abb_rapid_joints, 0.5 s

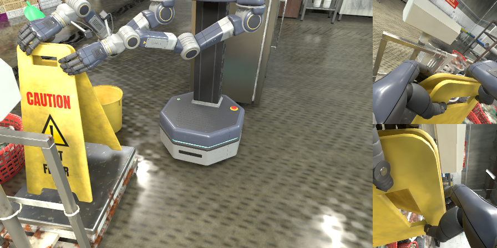R joints 45 67 -34 81 14 -76 -26, 630 -498 773, 24 -67 -70, 97 14 20, 37, tips 15 18 124, 21 71 125, 3 70 125, -13 69 122, -27 68 109. L joints -56 73 34 38 -18 -32 62, 612 -368 749, 13 -93 -35, -99 -14 0, 48, tips 16 -15 124, 20 -75 126, 4 -80 126, -12 -84 122, -28 -88 109. Torso joints 201. Camera 1360 320 1108, -78 -24 -57, -31 95 1
T_ROB_R: MoveAbsJ [45.4,67.2,-33.6,80.6,13.7,-76.4,-25.5], vmax, fine, tool0;
T_ROB_R: g_MoveTo 37.3;
T_ROB_R: Set_thumb [15.4,18.4,124.3];
T_ROB_R: Set_index [21.0,70.9,125.2];
T_ROB_R: Set_middle [3.3,70.5,125.3];
T_ROB_R: Set_ring [-12.8,69.4,121.6];
T_ROB_R: Set_little [-27.0,67.7,109.3];
T_ROB_L: MoveAbsJ [-55.8,72.7,33.7,38.0,-18.0,-31.5,62.0], vmax, fine, tool0;
T_ROB_L: g_MoveTo 48.4;
T_ROB_L: Set_thumb [16.0,-14.6,124.3];
T_ROB_L: Set_index [20.4,-75.5,125.5];
T_ROB_L: Set_middle [3.5,-80.5,125.5];
T_ROB_L: Set_ring [-12.5,-84.5,121.8];
T_ROB_L: Set_little [-28.1,-87.7,109.1];
Set_torso [201.2];

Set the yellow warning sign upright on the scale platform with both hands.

T_ROB_R: MoveAbsJ [45.7,65.3,-33.8,81.1,12.3,-74.3,-24.8], vmax, fine, tool0;
T_ROB_R: g_MoveTo 22.5;
T_ROB_R: Set_thumb [19.8,48.5,116.2];
T_ROB_R: Set_index [20.2,55.4,121.2];
T_ROB_R: Set_middle [3.6,61.7,122.4];
T_ROB_R: Set_ring [-12.5,64.3,120.3];
T_ROB_R: Set_little [-27.0,67.5,109.3];
T_ROB_L: MoveAbsJ [-55.6,72.5,33.9,36.5,-18.5,-29.9,63.0], vmax, fine, tool0;
T_ROB_L: g_MoveTo 33.9;
T_ROB_L: Set_thumb [20.3,-44.8,116.7];
T_ROB_L: Set_index [20.2,-60.1,122.5];
T_ROB_L: Set_middle [3.8,-72.0,124.1];
T_ROB_L: Set_ring [-12.3,-80.1,121.6];
T_ROB_L: Set_little [-28.9,-86.0,109.3];
